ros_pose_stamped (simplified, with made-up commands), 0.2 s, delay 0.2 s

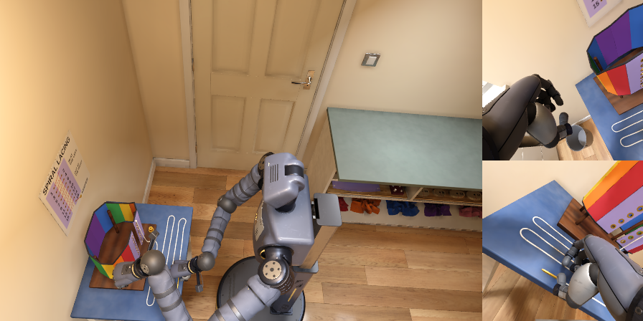R 442 118 29, 11 0 -99, 99 4 11, 6, tips 17 32 106, 18 62 108, 6 44 74, -10 40 66, -21 39 59. L 563 236 372, 0 0 -100, -100 0 0, 6, tips 17 -32 106, 18 -62 107, 6 -44 74, -10 -40 66, -21 -39 60. Base. Camera 258 649 1600, -4 -61 -79, -100 -3 7
right_pose: {position: {x: 0.4423, y: 0.1184, z: 0.0291}, orientation: {x: 0.692, y: 0.719, z: 0.041, w: 0.040}}
right_gripper: {position: 0.0058}
right_thumb: {thumb_x: 0.0173, thumb_y: 0.0322, thumb_z: 0.1062}
right_index: {index_x: 0.0182, index_y: 0.0620, index_z: 0.1080}
right_middle: {middle_x: 0.0062, middle_y: 0.0439, middle_z: 0.0744}
right_ring: {ring_x: -0.0096, ring_y: 0.0405, ring_z: 0.0659}
right_little: {little_x: -0.0209, little_y: 0.0387, little_z: 0.0593}
left_pose: {position: {x: 0.5634, y: 0.2364, z: 0.3715}, orientation: {x: 0.707, y: -0.707, z: 0.000, w: 0.000}}
left_gripper: {position: 0.0056}
left_thumb: {thumb_x: 0.0173, thumb_y: -0.0322, thumb_z: 0.1062}
left_index: {index_x: 0.0179, index_y: -0.0618, index_z: 0.1075}
left_middle: {middle_x: 0.0062, middle_y: -0.0438, middle_z: 0.0744}
left_ring: {ring_x: -0.0099, ring_y: -0.0400, ring_z: 0.0664}
left_little: {little_x: -0.0215, little_y: -0.0389, little_z: 0.0598}
base: {forward: 0.0000, left: 0.0000, turn_left: 0.000}

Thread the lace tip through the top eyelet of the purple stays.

right_pose: {position: {x: 0.4432, y: 0.1208, z: -0.0003}, orientation: {x: 0.693, y: 0.719, z: 0.042, w: 0.039}}
right_gripper: {position: 0.0061}
right_thumb: {thumb_x: 0.0174, thumb_y: 0.0320, thumb_z: 0.1063}
right_index: {index_x: 0.0182, index_y: 0.0621, index_z: 0.1080}
right_middle: {middle_x: 0.0061, middle_y: 0.0442, middle_z: 0.0742}
right_ring: {ring_x: -0.0096, ring_y: 0.0407, ring_z: 0.0658}
right_little: {little_x: -0.0206, little_y: 0.0386, little_z: 0.0594}
left_pose: {position: {x: 0.5632, y: 0.2362, z: 0.3717}, orientation: {x: 0.707, y: -0.707, z: 0.000, w: 0.000}}
left_gripper: {position: 0.0060}
left_thumb: {thumb_x: 0.0174, thumb_y: -0.0320, thumb_z: 0.1063}
left_index: {index_x: 0.0173, index_y: -0.0619, index_z: 0.1075}
left_middle: {middle_x: 0.0061, middle_y: -0.0442, middle_z: 0.0742}
left_ring: {ring_x: -0.0102, ring_y: -0.0400, ring_z: 0.0668}
left_little: {little_x: -0.0210, little_y: -0.0388, little_z: 0.0602}
